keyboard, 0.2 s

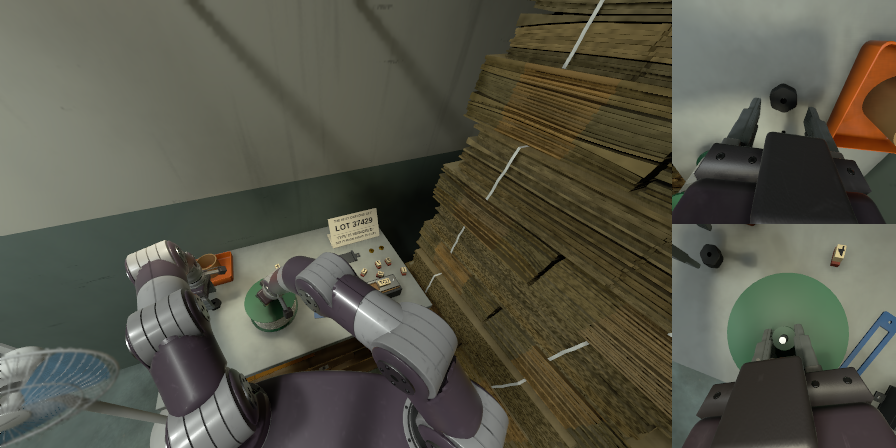R -239 747 400, -36 88 30, 65 0 76, 29. L -486 816 422, 1 100 0, -29 1 96, 63. Base. Camera 875, 0 70 72, 100 0 0

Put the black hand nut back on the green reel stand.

R> f5 x29
